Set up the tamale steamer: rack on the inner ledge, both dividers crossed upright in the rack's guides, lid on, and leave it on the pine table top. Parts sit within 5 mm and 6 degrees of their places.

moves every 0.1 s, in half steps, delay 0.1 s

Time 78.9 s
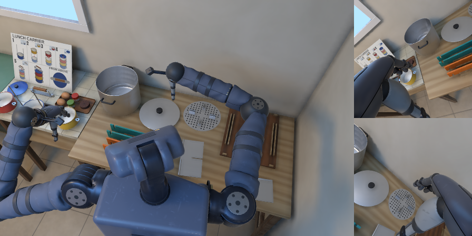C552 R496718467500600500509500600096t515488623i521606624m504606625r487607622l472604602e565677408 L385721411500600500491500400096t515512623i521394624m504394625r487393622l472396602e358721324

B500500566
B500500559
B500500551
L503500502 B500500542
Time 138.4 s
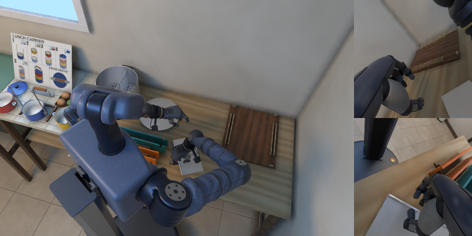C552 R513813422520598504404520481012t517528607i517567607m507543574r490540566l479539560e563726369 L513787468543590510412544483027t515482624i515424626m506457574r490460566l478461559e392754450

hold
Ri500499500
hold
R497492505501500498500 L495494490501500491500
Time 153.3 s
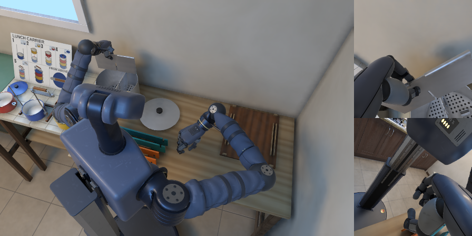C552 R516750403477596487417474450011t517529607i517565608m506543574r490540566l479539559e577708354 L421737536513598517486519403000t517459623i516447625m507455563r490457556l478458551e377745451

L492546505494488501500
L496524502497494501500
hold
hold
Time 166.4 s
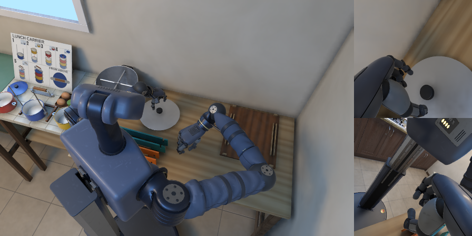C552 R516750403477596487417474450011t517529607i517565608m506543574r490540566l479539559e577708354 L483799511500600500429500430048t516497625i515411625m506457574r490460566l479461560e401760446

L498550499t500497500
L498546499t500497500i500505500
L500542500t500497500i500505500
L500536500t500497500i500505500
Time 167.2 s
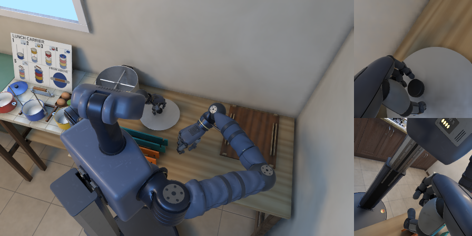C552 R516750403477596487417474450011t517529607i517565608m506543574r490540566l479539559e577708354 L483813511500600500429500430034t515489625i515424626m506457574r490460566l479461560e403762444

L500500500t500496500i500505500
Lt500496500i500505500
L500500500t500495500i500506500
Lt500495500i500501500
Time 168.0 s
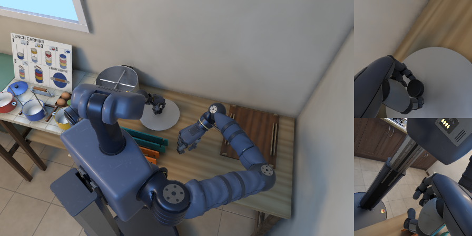C552 R516750403477596487417474450011t517529607i517565608m506543574r490540566l479539559e577708354 L483814510500600500429500430021t515478625i515428626m506457574r490460566l479461560e403762443

Lt500495499i500507499
Lt501487497i502516497m500500497r500500498l500500498
L502502501t501479494i503523493r500500497l501500497
Lt501478494i503523493m500500497
Lt502476493i503523493m500500497r500500497l501499497
Lm500500497r500500497
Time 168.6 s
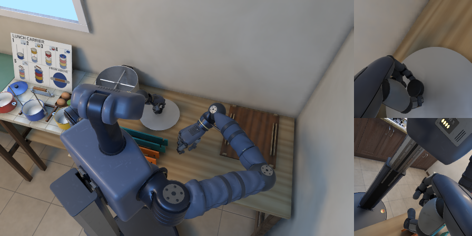C552 R516750403477596487417474450011t517529607i517565608m506543574r490540566l479539559e577708354 L483814511500600500429500430018t515477625i515431625m506457570r490460562l479461556e403762443

Lm500500497r500500497l500500498
Lm500500497r500500497l500500498
L501486498
L504462498m500500497r500499497l500499498
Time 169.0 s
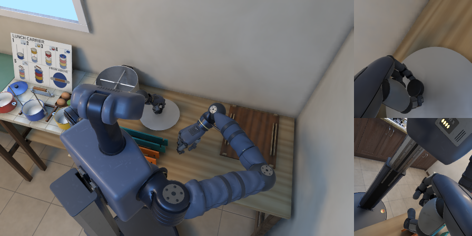C552 R516750403477596487417474450011t517529607i517565608m506543574r490540566l479539559e577708354 L483813510500600500429500430018t515477624i515431626m506457566r491460559l479460554e403762443

L508432498
L511408497
L509396496i503524492m500499498r499499499l500499499e507490523
L510394495e512488526
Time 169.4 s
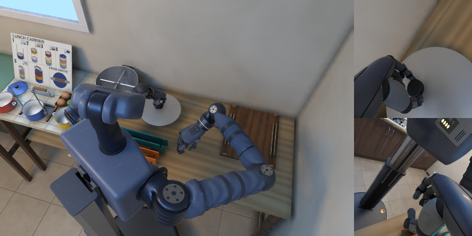C552 R516750403477596487417474450011t517529607i517565608m506543574r490540566l479539559e577708354 L485796510500600500429500430018t515477624i515431626m506456564r490459557l479459552e403760447

L512394496
L511394497m500499500r500498499l500499499
L503394499
L491396504499498502500
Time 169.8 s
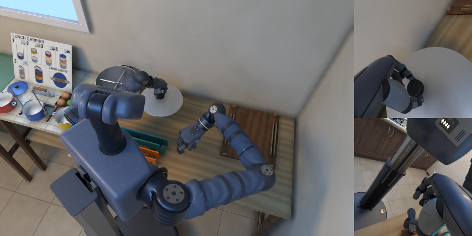C552 R516750403477596487417474450011t517529607i517565608m506543574r490540566l479539559e577708354 L486773509500600500429500430019t516477624i514431625m506455563r490457556l478458551e406756454

L471406512
L446422523
L423448532
L410474538
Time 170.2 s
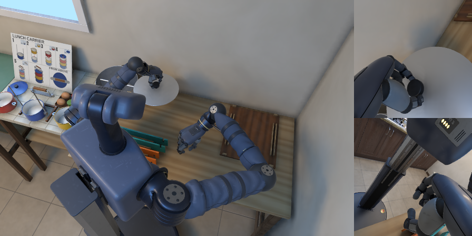C552 R516750403477596487417474450011t517529607i517565608m506543574r490540566l479539559e577708354 L476757514500600500429500429019t516477624i514431625m506455563r490457556l478458551e401750460

L403492541
L403500541t500477493
L405504542e452490482
L406504540
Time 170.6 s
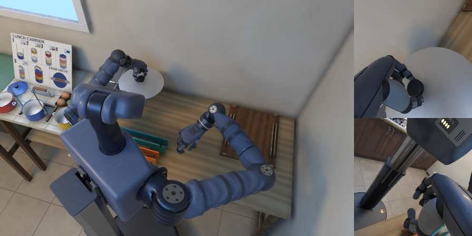C552 R516750403477596487417474450011t517529607i517565608m506543574r490540566l479539559e577708354 L455757523500600500429500429019t515477624i514431625m506455563r490457556l478458551e388747457

L406504540
L403504541
L406504540
L414504536
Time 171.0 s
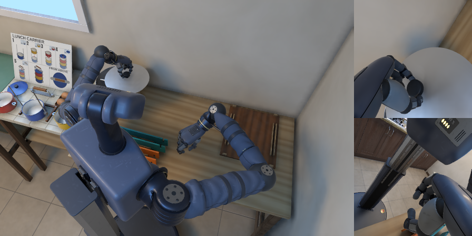C552 R516750403477596487417474450011t517529607i517565608m506543574r490540566l479539559e577708354 L435758531500600500429500429019t514477624i514431625m506455563r490457556l478458551e381744454

L430504529
L448508522500498500500
L471506512
L489504503
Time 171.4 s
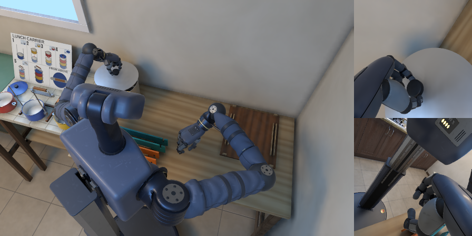C552 R516750403477596487417474450011t517529607i517565608m506543574r490540566l479539559e577708354 L423760536500600500430500429019t514477624i514431625m506455563r490457556l478458551e378743454

hold
L501498498
hold
Lt503477494
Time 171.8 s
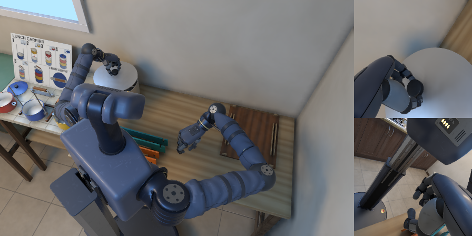C552 R516750403477596487417474450011t517529607i517565608m506543574r490540566l479539559e577708354 L423760536500600500430500429019t514477624i514431625m506455563r490457556l478458551e378743453

L500500500
L501508498
L501518498501500498500
L501522498
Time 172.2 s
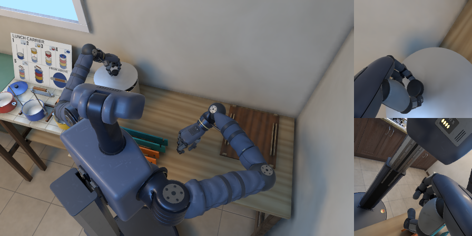C552 R516750403477596487417474450011t517529607i517565608m506543574r490540566l479539559e577708354 L423763536500600500430500429019t515477624i514431625m506455563r490457556l478458551e378744453

L501518498501500498500
L501516498
L501514498
L501512498
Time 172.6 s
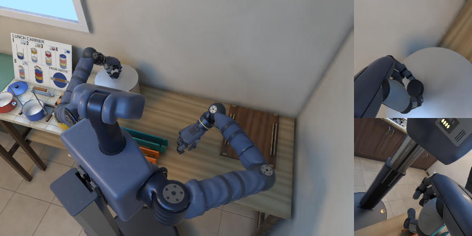C552 R516750403477596487417474450011t517529607i517565608m506543574r490540566l479539559e577708354 L423767536501600500430501429019t515477624i514431625m506455563r490457556l478458551e379746451

L501510498
L500506500
hold
hold
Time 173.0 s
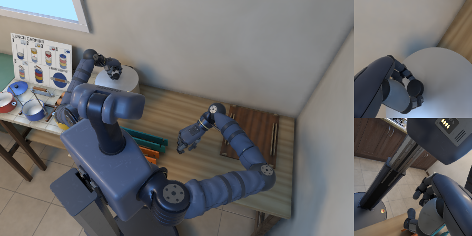C552 R516750403477596487417474450011t517529607i517565608m506543574r490540566l479539559e577708354 L423768536501600500430501429020t515478624i515431625m506455563r490457556l478458551e379746451

L500502500t501488497i502512497
Lt501500500i500501500
Lt500501500i500499500
Lt500502500i500497500
Lt500503500i500497500
Lt500507500i500492500m500501503r500501502l500501501
Lt500508500i500492500m500501506r500504504l501502505
Lt500505500m500502507r500501505l500501503
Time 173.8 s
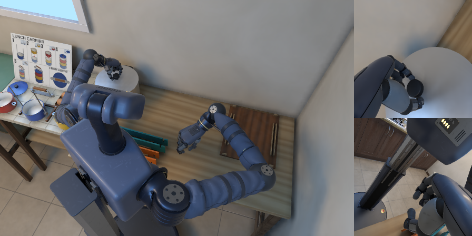C552 R516750403477596487417474450011t517529607i517565608m506543574r490540566l479539559e577708354 L423769536501600500430501429029t515484625i514424626m506456565r490457557l478458551e379746451

Lm500500506r500501503l501502505
Lm500500505r500499504l500500503
L500486500
L500466500m500500502r500500503l500500502
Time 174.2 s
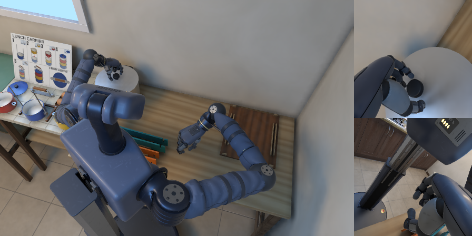C552 R516750403477596487417474450011t517529607i517565608m506543574r490540566l479539559e577708354 L423769536501600500430501429034t515487625i514420626m506456573r490459562l478460557e379746451

L500446500
L501434498r500500502
L501436498r500501501l501500501
L500450500r500501501
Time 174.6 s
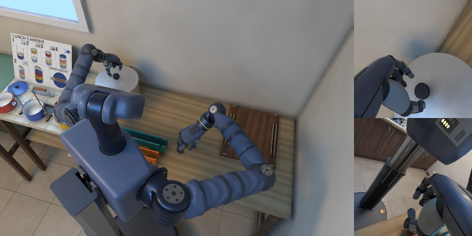C552 R516750403477596487417474450011t517529607i517565608m506543574r490540566l479539559e577708354 L423757536501600500430501429034t515487625i514420626m506456574r490459565l478460559e378741455

L500468500l500501501
L500486500
hold
hold
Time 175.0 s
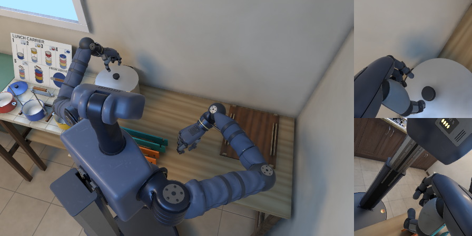C552 R516750403477596487417474450011t517529607i517565608m506543574r490540566l479539559e577708354 L423751536501600500430501429034t515487625i514420626m506456574r490460566l478461560e377739456

hold
hold
hold
hold
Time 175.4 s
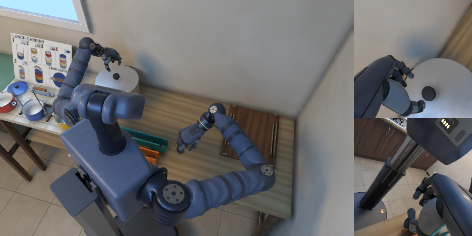C552 R516750403477596487417474450011t517529607i517565608m506543574r490540566l479539559e577708354 L423751536501600500430501429034t515487625i514420626m506456574r490460566l478461560e377739456

hold
hold
hold
hold
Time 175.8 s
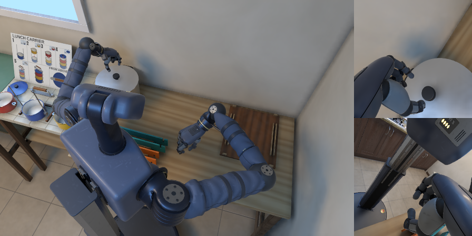C552 R516750403477596487417474450011t517529607i517565608m506543574r490540566l479539559e577708354 L423751536501600500430501429034t515487625i514420626m506456574r490460566l478461560e377739456

done
